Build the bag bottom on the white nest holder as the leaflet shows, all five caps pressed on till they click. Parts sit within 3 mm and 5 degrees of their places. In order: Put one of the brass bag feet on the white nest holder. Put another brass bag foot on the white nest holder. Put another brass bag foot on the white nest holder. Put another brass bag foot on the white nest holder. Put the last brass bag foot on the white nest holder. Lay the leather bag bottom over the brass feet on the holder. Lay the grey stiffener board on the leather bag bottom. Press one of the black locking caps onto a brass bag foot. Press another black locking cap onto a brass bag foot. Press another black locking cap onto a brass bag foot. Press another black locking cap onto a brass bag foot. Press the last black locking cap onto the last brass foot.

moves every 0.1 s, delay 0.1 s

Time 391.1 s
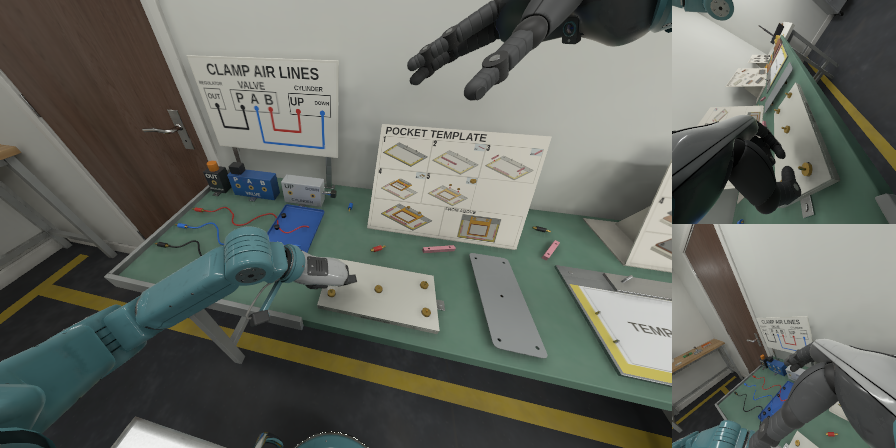C543 R527509321418555486486503599096t515488623i521606624m504606625e609539276 L498608323509594534401512493007t518468606i518438608m507456574e407593286 E513543

R499481498e499480494 L500481500e495473504
R499475498501500500500e498474494 L500475499e496468503
R500475499e498474495 L500475499e497470503
R501478502e498476495 L500478501e497472502
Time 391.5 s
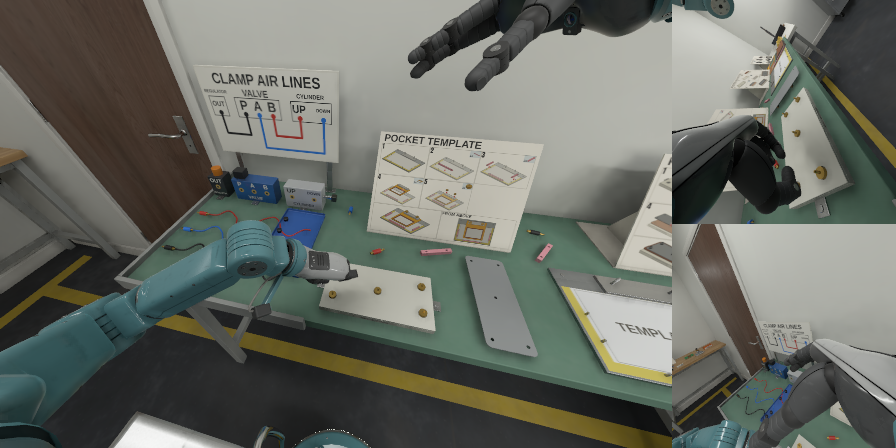C543 R527507324418555487486502599096t515488623i521606624m504606625e609537277 L499606326509593534401512493007t518468606i518438608m507456574e406589291 E513543

R501482502e498480495 L500482501e497474500
R500489502499500500500e499486495 L500489500e497478497
R500497501 Le498488498
hold
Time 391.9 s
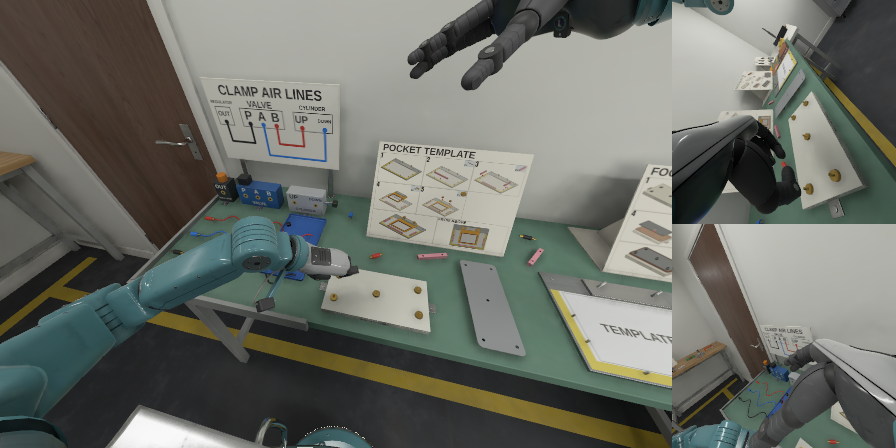C543 R528510327418555486485503599096t515488623i521606624m504606625e609538278 L499609328509593534401512493007t518468606i518438608m507456574e406587293 E513543

hold
hold
hold
hold
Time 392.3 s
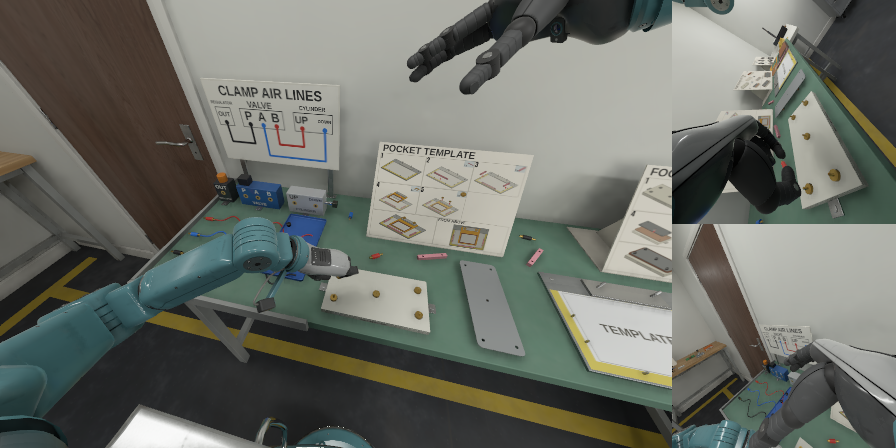C543 R528510326418555486486503599096t515488623i521606624m504606625e609538278 L499608328509594534401512493007t518468606i518438608m507456574e405587293 E513543

B501497499
B502491498
B503485496
B505479494
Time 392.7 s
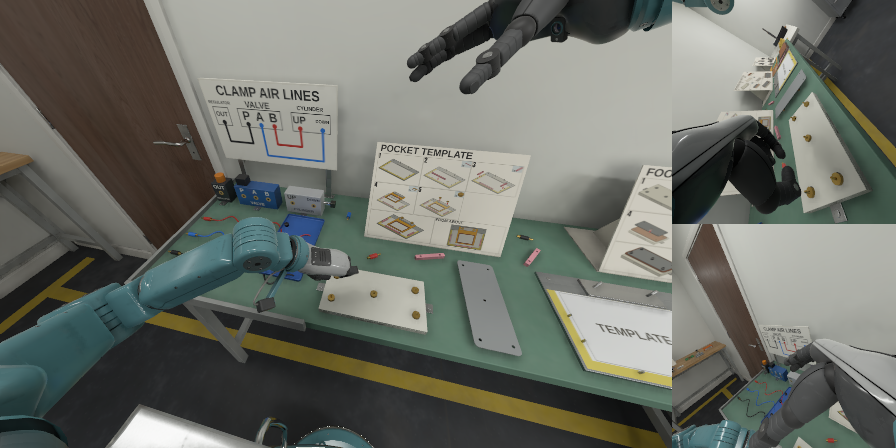C543 R528510326418555486486503599096t515488623i521606624m504606625e609538278 L499608328510594534401513493007t518468606i518438608m507456574e406587293 E513543

B507473492
R501500501 B508467490
B509462489
B510457487
